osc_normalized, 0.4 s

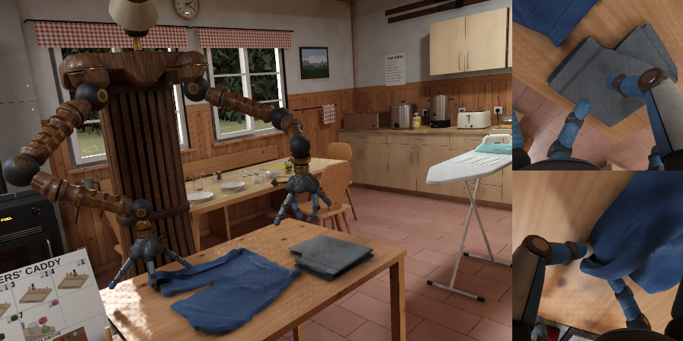R 439 -210 827, 0 0 -100, 98 -19 0, 48, tips 0 -34 179, 146 0 158, 0 34 179, -146 0 158. L 720 340 999, 0 0 -100, -100 -8 0, 36, tips 0 28 179, 146 0 157, 0 -28 179, -146 0 158. Base. Camera 1796 -564 1481, -82 53 -20, 56 82 -10

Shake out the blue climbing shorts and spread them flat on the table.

[-0.013, -0.002, 0.020, 0.000, 0.000, 0.000, 0.64, 0.000, 0.041, 0.000, 0.000, 0.000, 0.000, 0.000, -0.036, 0.001, 0.000, 0.000, 0.000, 0.000, 0.000, 0.000, 0.000, 0.000, 0.000, 0.63, 0.000, 0.000, 0.000, 0.000, 0.000, 0.000, 0.000, 0.000, 0.000, 0.000, 0.000, 0.000, 0.000, 0.000, 0.000]
